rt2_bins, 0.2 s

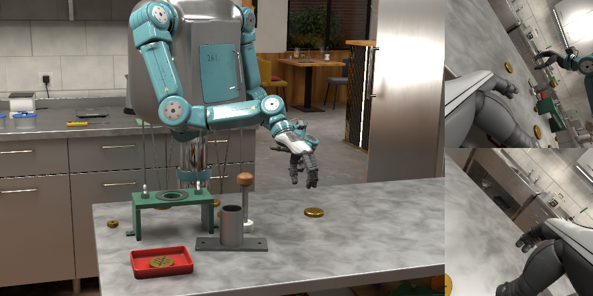R 552 -215 122, 17 -6 -98, 85 -50 17, 70, tips 15 4 124, 21 89 125, 4 89 125. L 326 69 97, -37 -92 13, -87 39 31, 96, tips 15 12 123, 21 -106 124, 4 -106 125. Base. Camera 1215 -1503 556, -57 79 -23, 81 59 1

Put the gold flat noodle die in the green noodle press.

0 126 159 107 131 143 144 68 128 128 128 128 128 128 128 128 128 128 128 128 128 128 128 0 128 128 128 128 128 128 128 128 128 128 128 128
